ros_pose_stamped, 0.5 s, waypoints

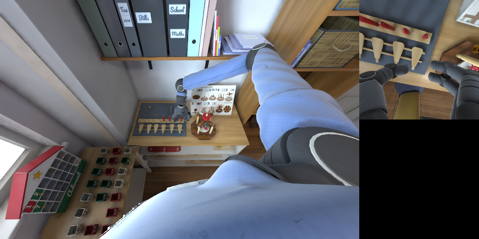R 694 -292 132, 0 0 -100, -22 -97 0, 44, tips 0 -34 160, 15 32 160, -15 32 160. Base. Head -23 53. Camera 126 -37 980, 55 -23 -80, -39 -92 0
pose: {position: {x: 0.6938, y: -0.2920, z: 0.1320}, orientation: {x: 0.994, y: -0.112, z: -0.002, w: 0.001}}
gripper: {position: 0.0442}
thumb: {thumb_x: 0.0000, thumb_y: -0.0344, thumb_z: 0.1597}
index: {index_x: 0.0152, index_y: 0.0324, index_z: 0.1598}
middle: {middle_x: -0.0152, middle_y: 0.0321, middle_z: 0.1600}
base: {forward: 0.0000, left: 0.0000, turn_left: 0.000}
head: {pan: -0.403, tilt: 0.926}

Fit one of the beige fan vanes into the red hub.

pose: {position: {x: 0.7001, y: -0.2850, z: 0.0410}, orientation: {x: 0.994, y: -0.107, z: 0.001, w: -0.004}}
gripper: {position: 0.0460}
thumb: {thumb_x: 0.0000, thumb_y: -0.0354, thumb_z: 0.1593}
index: {index_x: 0.0152, index_y: 0.0339, index_z: 0.1603}
middle: {middle_x: -0.0152, middle_y: 0.0332, middle_z: 0.1604}
base: {forward: 0.0000, left: -0.0001, turn_left: 0.000}
head: {pan: -0.401, tilt: 0.925}
